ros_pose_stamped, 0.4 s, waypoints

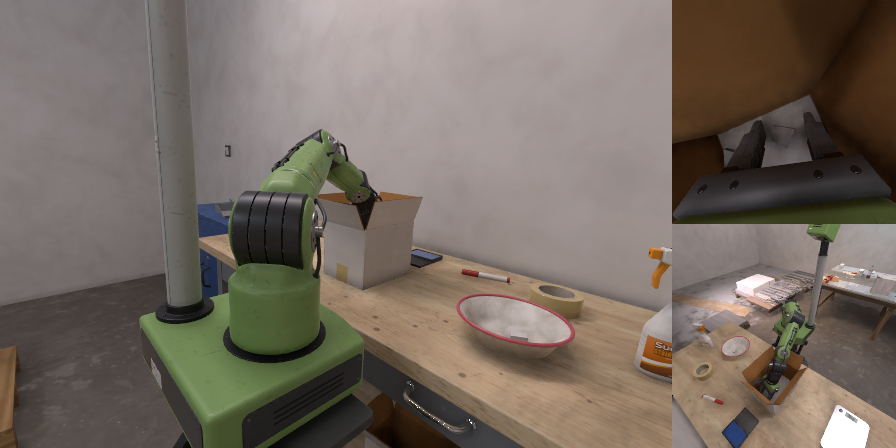R 576 227 29, 44 -11 -89, -24 -97 1, 54. Camera -222 -387 361, 66 72 -21, 74 -67 4
pose: {position: {x: 0.5755, y: 0.2267, z: 0.0291}, orientation: {x: 0.965, y: -0.116, z: 0.234, w: 0.031}}
gripper: {position: 0.0540}

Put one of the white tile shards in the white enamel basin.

pose: {position: {x: 0.5757, y: 0.2269, z: 0.0206}, orientation: {x: 0.965, y: -0.116, z: 0.235, w: 0.030}}
gripper: {position: 0.0499}
